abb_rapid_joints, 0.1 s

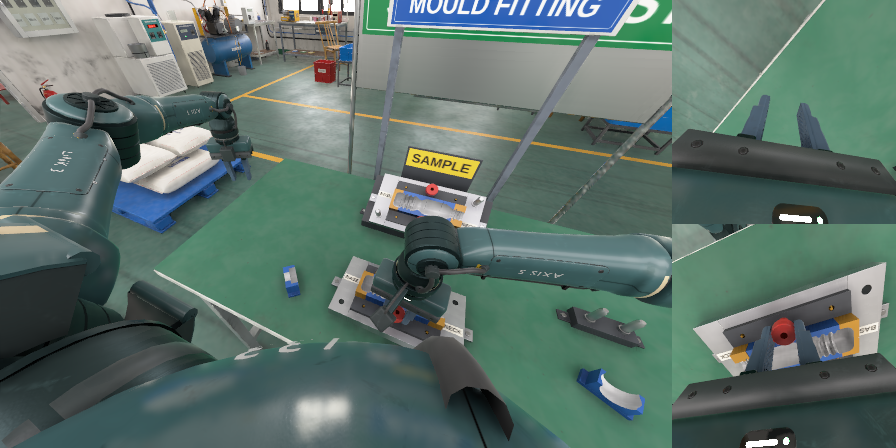R joints 85 17 -98 117 -100 83 107, 316 -3 65, 1 1 -100, 10 99 1, 27. L joints 98 52 -121 42 -68 77 16, 536 554 92, 1 1 -100, 50 -87 0, 37. Torso joints 416. Base. Head 24 46. Camera 104 33 496, 64 28 -72, 40 -91 0
T_ROB_R: MoveAbsJ [84.7,16.9,-98.4,117.1,-99.8,83.3,107.0], vmax, fine, tool0;
T_ROB_R: g_MoveTo 26.9;
T_ROB_L: MoveAbsJ [97.8,52.4,-120.8,42.2,-68.2,76.6,16.0], vmax, fine, tool0;
T_ROB_L: g_MoveTo 36.6;
Set_torso [416.3];
Set_base [0.0,0.0,0.0];
Set_head [23.9,45.7];

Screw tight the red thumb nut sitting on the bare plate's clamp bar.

T_ROB_R: MoveAbsJ [84.0,17.1,-97.8,117.4,-100.2,83.6,117.3], vmax, fine, tool0;
T_ROB_R: g_MoveTo 16.0;
T_ROB_L: MoveAbsJ [97.7,52.5,-120.9,42.5,-68.3,76.4,16.1], vmax, fine, tool0;
Set_torso [417.5];
Set_base [-0.1,0.1,0.0];
